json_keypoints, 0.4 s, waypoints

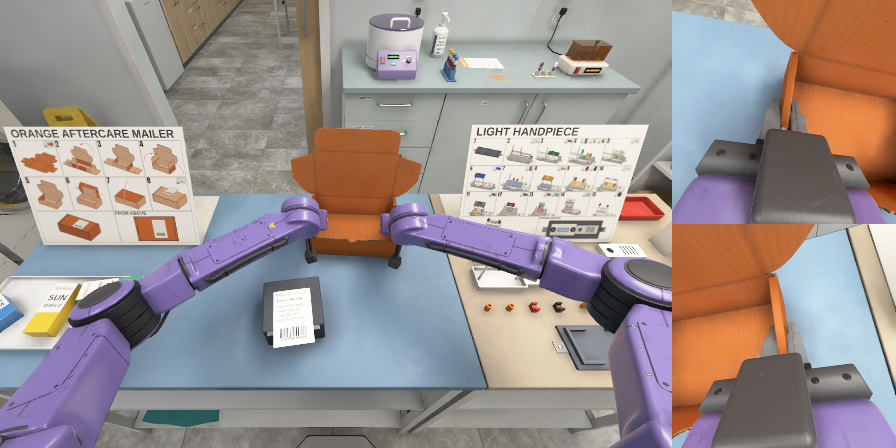R 649 -156 31, 66 -4 -75, -5 -100 0, 13. L 663 67 34, 66 -3 -75, -5 -100 0, 15. Base. Head 0 49. Camera 124 1 628, 66 0 -75, 0 -100 0
{"right": {"points": [569.9, -151.9, 121.4, 650.1, -139.7, 31.4, 648.4, -173.1, 31.6]}, "left": {"points": [583.7, 70.7, 124.3, 661.7, 49.3, 34.1, 663.4, 83.9, 34.0]}, "base": [0.0, 0.0, 0.000], "head": [0.001, 0.849]}

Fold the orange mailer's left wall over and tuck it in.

{"right": {"points": [570.9, -150.9, 116.0, 651.9, -140.3, 26.9, 650.7, -168.9, 27.0]}, "left": {"points": [585.9, 70.0, 116.5, 664.6, 51.0, 26.9, 666.3, 79.0, 26.8]}}
